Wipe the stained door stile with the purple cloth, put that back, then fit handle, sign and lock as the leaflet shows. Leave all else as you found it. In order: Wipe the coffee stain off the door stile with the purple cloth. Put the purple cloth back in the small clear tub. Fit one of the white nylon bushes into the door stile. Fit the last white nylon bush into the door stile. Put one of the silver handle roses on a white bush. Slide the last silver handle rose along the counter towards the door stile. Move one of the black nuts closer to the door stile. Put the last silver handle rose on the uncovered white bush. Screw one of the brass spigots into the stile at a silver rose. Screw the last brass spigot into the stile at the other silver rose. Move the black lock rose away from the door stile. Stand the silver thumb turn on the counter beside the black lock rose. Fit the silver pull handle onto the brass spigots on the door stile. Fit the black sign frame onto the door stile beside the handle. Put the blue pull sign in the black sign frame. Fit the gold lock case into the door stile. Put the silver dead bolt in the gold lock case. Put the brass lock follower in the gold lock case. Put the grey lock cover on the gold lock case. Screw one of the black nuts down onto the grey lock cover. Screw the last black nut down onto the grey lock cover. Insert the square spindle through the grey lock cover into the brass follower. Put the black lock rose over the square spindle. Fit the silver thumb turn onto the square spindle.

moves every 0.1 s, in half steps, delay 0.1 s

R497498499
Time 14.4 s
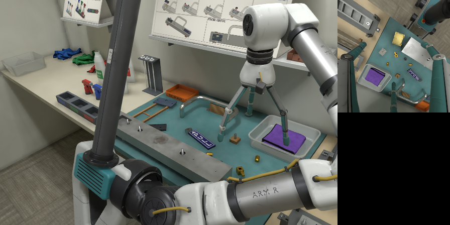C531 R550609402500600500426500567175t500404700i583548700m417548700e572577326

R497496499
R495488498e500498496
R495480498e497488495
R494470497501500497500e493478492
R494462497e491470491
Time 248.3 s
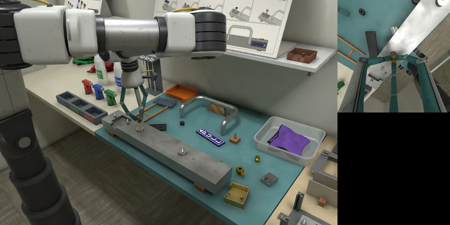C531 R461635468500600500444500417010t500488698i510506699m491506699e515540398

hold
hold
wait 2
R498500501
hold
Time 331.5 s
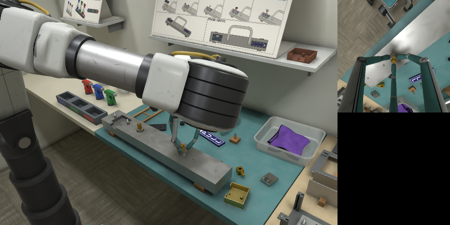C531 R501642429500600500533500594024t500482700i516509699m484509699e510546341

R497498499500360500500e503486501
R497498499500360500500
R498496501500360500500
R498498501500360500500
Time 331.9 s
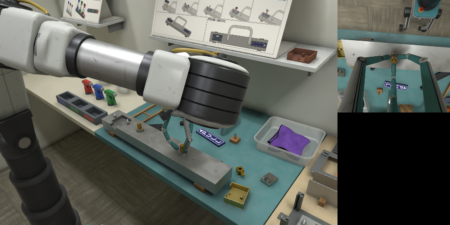C531 R501642429500600500456500590024t500482700i516509699m484509699e511544342

R497498499500360500500
R497498499500360500500
R497496499500360500500
R496496500502360499500e502486499
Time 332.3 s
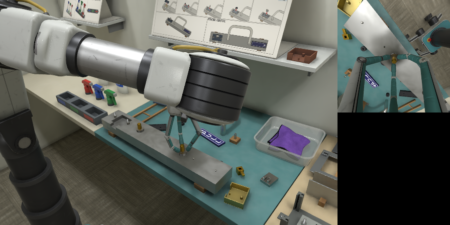C531 R501643429500600500402500522024t500482700i516509699m484509699e511543342

R496498502502360499500
R498498501502360499500
R497498499500360500500
R497498499500360500500
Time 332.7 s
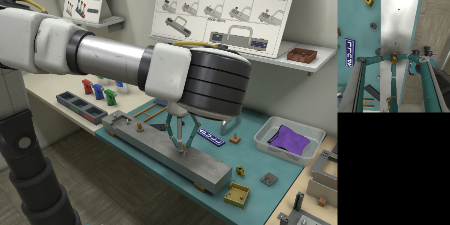C531 R501642429500600500416500446024t500482700i516509699m484509699e512541343

R497496499500360500500
R498498501500360500500e502490499
R496498500500384500500
R496498500500426500500
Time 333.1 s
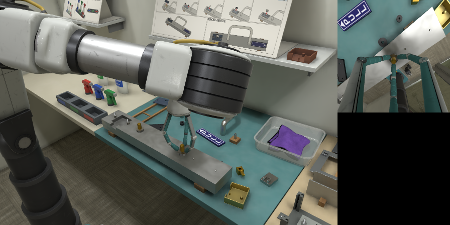C531 R502642429500600500470500405024t500482700i516509699m484509699e512541343

hold
hold
hold
hold
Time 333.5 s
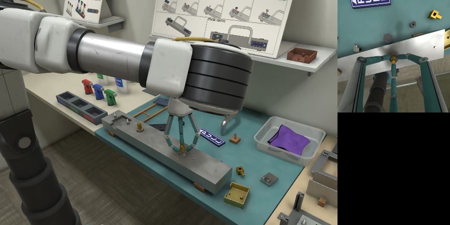C531 R501642429500600500502500400024t500482700i516509699m484509699e512540343

Rt500503500i498499500m502499500
Rt500505500i496498500m504498500
Rt500505500m504498500
Rt500504500i496498500m504498500
Rt500502499m502499499
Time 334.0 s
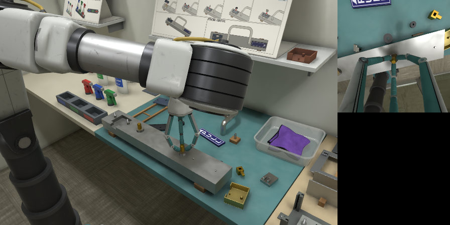C531 R501642429500600500502500400016t500486700i513507699m487507699e512540343

Rt500508497i491495497m509495497
Rt500511496i488493495m513492495
Rt500509497i490495496m511494496
R497498499500506500500t500510496i489494495m513493495
R497498499500544500500
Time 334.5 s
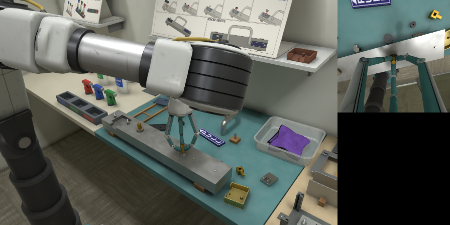C531 R501643429500600500502500400011t500488699i510506699m489506699e512540343

R497498499500586500500t500510496i488493495
R497498499499620498500t500510497m514491494
R497496499499634498500i487495495m513490494e498502496
R497498499499638498500m512490494
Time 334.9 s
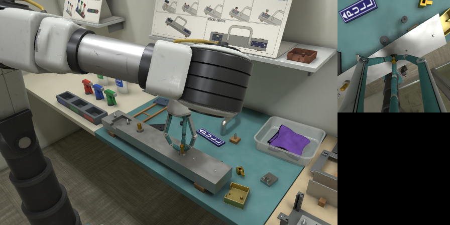C531 R501643429499600500465500406010t500489698i510504698m490507699e512541343

R498496501500640500500t500512496i484495494m514489493
R498498501500640500500t500513495i482494493m516487492
R498496501500640500500t500514495i481493492m517487492
R498496501499640498500
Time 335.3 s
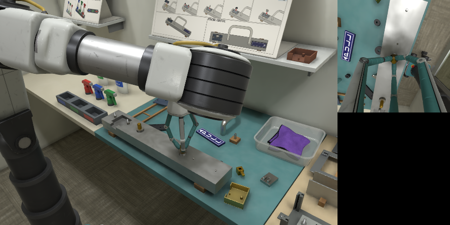C531 R501643429499600500405499468009t500489698i510505698m490507699e512542342

R498496501499640498500m517486492e498502496
R498496501499640498500
R498496501500640500500
R498496501500640500500i480494492
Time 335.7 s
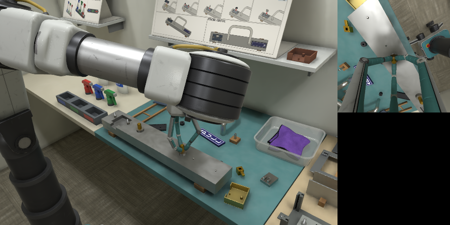C531 R501643429500600500407500536009t500490698i510505698m490507699e511543342

R498496501500640500500
R498496501499640498500
R499496503499640498500
R499496503499640498500e498502492
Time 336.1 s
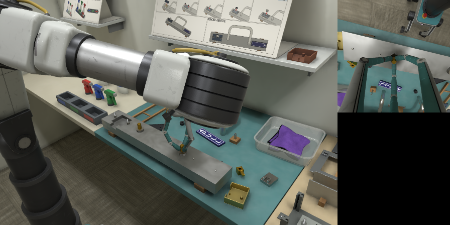C531 R501643429499600500460500592009t500490698i510505698m490507699e511545342

R499496503502640499500
R501496502502640499500
R500496500500640500500
R500496500500640500500
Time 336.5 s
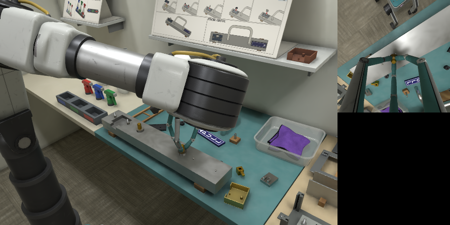C531 R501643429500600500537500593009t500489698i510505698m490506699e510546341

R500496500499640498500i480495492m516486492e497502495
R500496500499640498500
R500496500499640498500
R500496500500640500500
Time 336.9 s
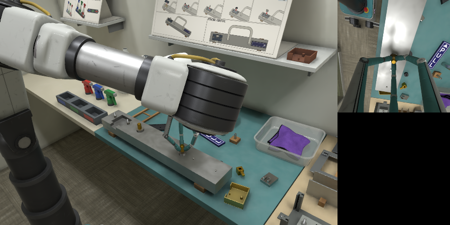C531 R501643429500600500595500530009t500489698i510505698m490506699e510547341

R500496500500640500500
R499496498500640500500e497502495
R499496498499634498500
R499496498499596498500m518487491
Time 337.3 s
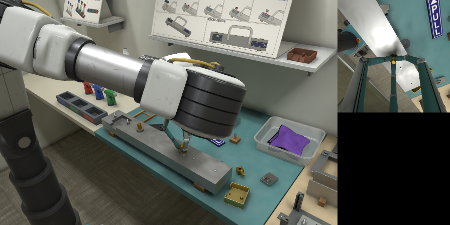C531 R501643429500600500593500462009t500489698i509506698m489505699e509549341

R499496498500554500500
hold
R496496497500506500500
hold
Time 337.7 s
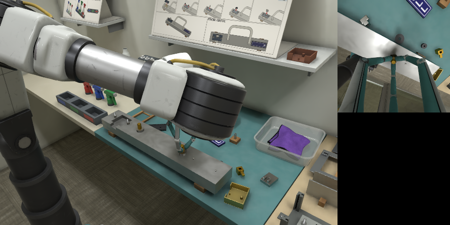C531 R501643429500600500569500427009t500489698i508506698m488505699e509549340

Rt500513495i483494493m520488491
hold
Rt500507498i491497497m510494496
Rt500501500i499500500m500499500
Rt500499500i501501500m499500500
Rt500499500i501501500m499501500
Rt500499499i501501499m498501499
Rt500498500i502502500m497501500
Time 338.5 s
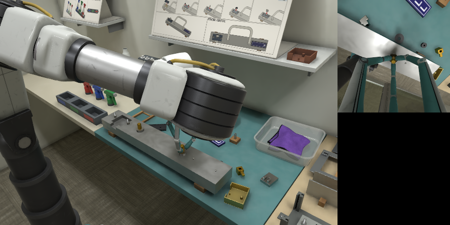C531 R501643429500600500568500427015t500486699i511507698m487506699e509549340

Rt500498500i502502500
Rt500498500
R496498502500476500500t500498500i502501500m499501500
R496498502500434500500t500498500i503501500m499502500
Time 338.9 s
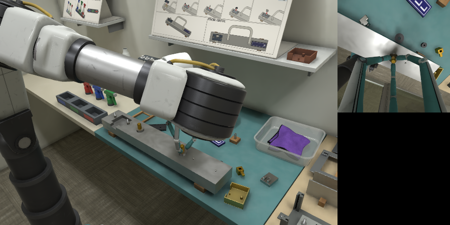C531 R501643429500600500569500427019t500484699i513508698m485507699e509549340

R496498502500394500500i503501501
R497498499500372500500t500499501
R497498499500364500500
R497498499500362500500t500499500e504484498
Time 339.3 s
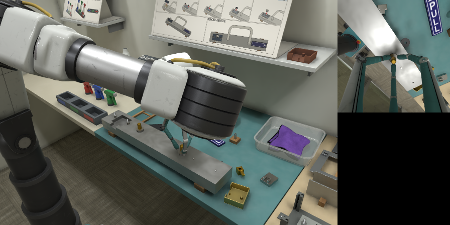C531 R501643429500600500599500485024t500482700i516510699m484509699e509549341

R498496501500360500500
R497498499500360500500
R497498499500360500500
R497498499500360500500
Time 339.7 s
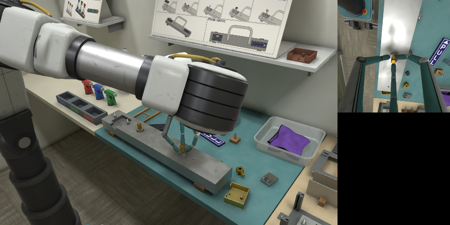C531 R501643429500600500580500560025t500481699i516510699m484509699e510547341

R496496502500360500500
R496498502500360500500e504486498
R496498500500360500500
R497498499500360500500
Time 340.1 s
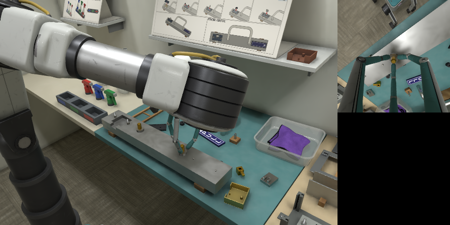C531 R501643429500600500514500599025t500481699i516510699m484509699e511545342

R497496499500360500500
R497498499500360500500
R498498501500360500500
R498498501500360500500
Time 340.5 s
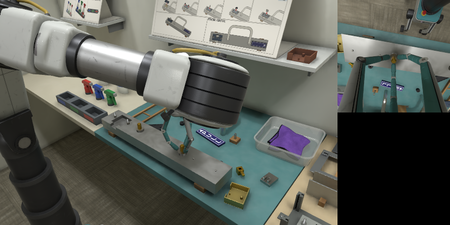C531 R501643429500600500439500579025t500481699i516510699m484509699e511544342

R498496501500360500500e503486501
R497496499500360500500
R497496499500360500500
R497498499500360500500
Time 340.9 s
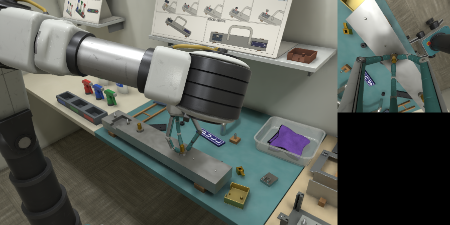C531 R501643429500600500401500512025t500481699i516510699m484509699e511543342

R497498499500360500500
R497498499500360500500
R496498500500360500500e503488501
R496498502502360499500
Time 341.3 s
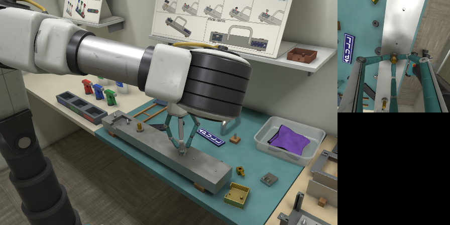C531 R501643429500600500422500438025t500481699i516510699m484509699e512542343

R496498502502360499500
R498496501500360500500
R497496499500384500500
R497496499500426500500
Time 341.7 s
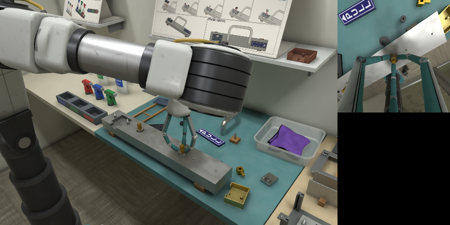C531 R501643429500600500487500401025t500481699i516510699m484509699e512541343

hold
hold
hold
hold
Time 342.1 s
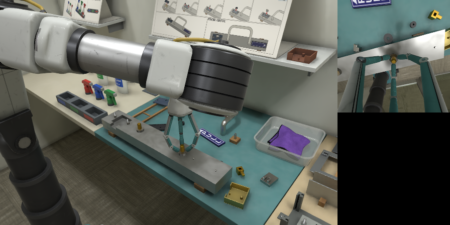C531 R501643429500600500502500400025t500481699i516510699m484509699e512540343

Rt500502500i498498500m502500500
Rt500504500i496497500m504499500
R497500499t500504500
Rt500504500i496498500m503498500
Rt500504500m503498500
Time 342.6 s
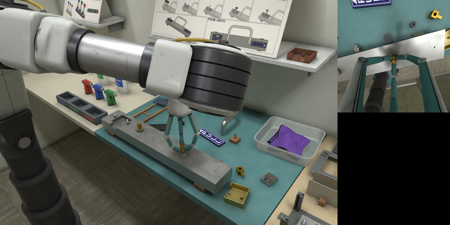C531 R501643429500600500502500400016t500485699i512507699m487508699e512540343

Rt500503499i495497498m504497499
Rt500509497i488493495m511493496
Rt500514494i481489491m518489492
R498496501500508500500t500515494i481489491m519489491
R498496501500544500500m519490492
R497496499500586500500e498500496
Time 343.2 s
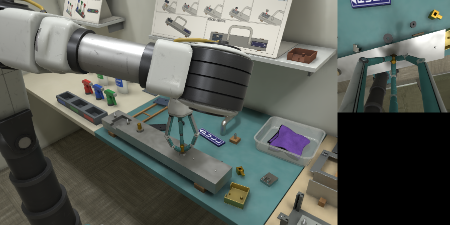C531 R501643429500600500501500400010t500488698i509505698m490506698e512540343

R497496499499618498500t500513495i481490492
R496496500499634498500t500508498i486495496m511491495
R498496501499638498500i485496495m511490495
R498496501500640500500t500510496i482495493m513488493
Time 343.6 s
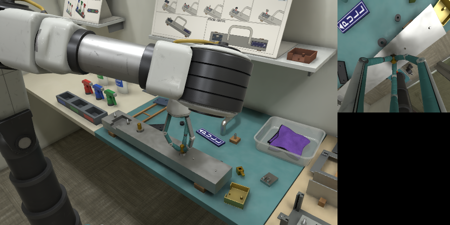C531 R501643429500600500440500420010t500489698i511504699m491507699e512542343

R498496501500640500500t500513495i480494492m516487492e497502495
R498496501500640500500i479493491m517487492
R496496502499640498500
R496496502499640498500m517486492
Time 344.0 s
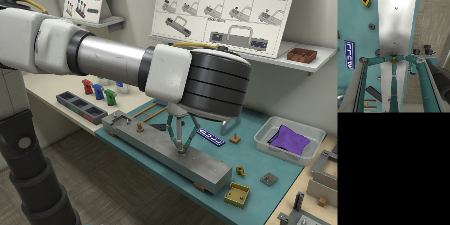C531 R501643429500600500403499477009t500489698i510504699m491507698e512542343

R496496502499640498500
R498496501502640499500
R498496501502640499500e496502493
R498496501502640499500i478494492
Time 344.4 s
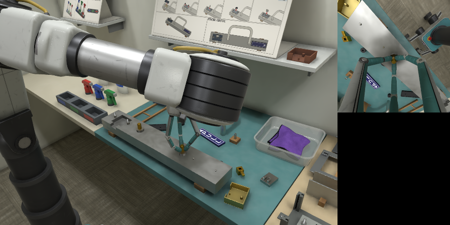C531 R501643429500600500421500561009t500489698i510504699m491507698e511544342

R498496501500640500500
R498496501500640500500
R498496501500640500500
R498496501500640500500e497502495
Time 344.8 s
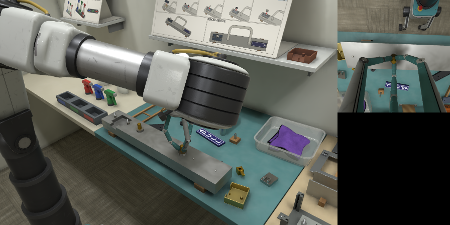C531 R501643429500600500478500598009t500489698i510505699m491507698e511545342

R498496501500640500500
R498496501500640500500
R498496501500640500500i478495491m517486491
R500496500499640498500
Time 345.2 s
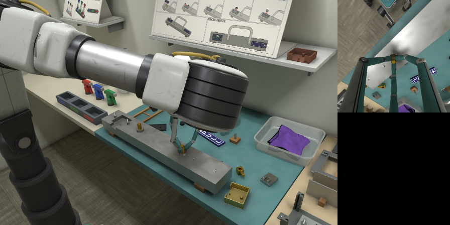C531 R501643429500600500554500584009t500489698i510504699m490506699e510546341

R499496498499640498500
R499496498500640500500e497500495
R499496498500640500500
R499494498500640500500
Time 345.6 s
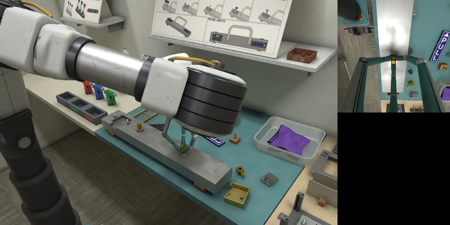C531 R501643429500600500599500511009t500489698i509505699m489505699e510548341

R497496499500640500500
R497496499500634500500
R496496497500596500500i480494492m519488491
R496494497500554500500
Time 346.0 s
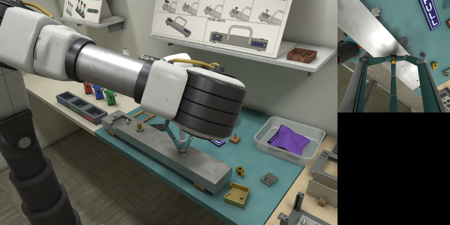C531 R501643429500600500584500445010t500489698i508506698m489505699e509549340

hold
hold
hold
hold
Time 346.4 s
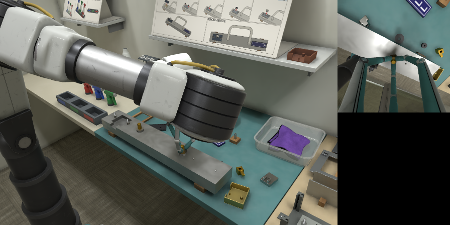C531 R501643429500600500568500427010t500489698i508506698m489505699e509550340

Rt500506498i490496496m510494496
R495496498t500501500i500500501m500500501
Rt500499500i501501500m499500500
Rt500499500i501501500m499501500
Rt500498499i501501499m498501499
Rt500498499i501501499m497501499
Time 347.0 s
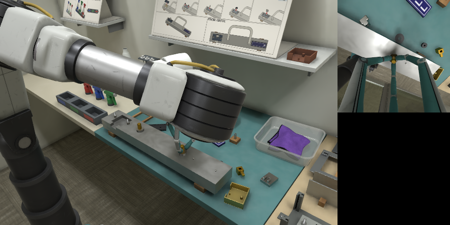C531 R501643429500600500568500427014t500486698i511507699m488507699e509550340

Rt500498500i501502499m498501500
Rt500499500i501501500
R498498501500476500500t500499501i502501501m499501501
R498498501500434500500t500498501i503501501
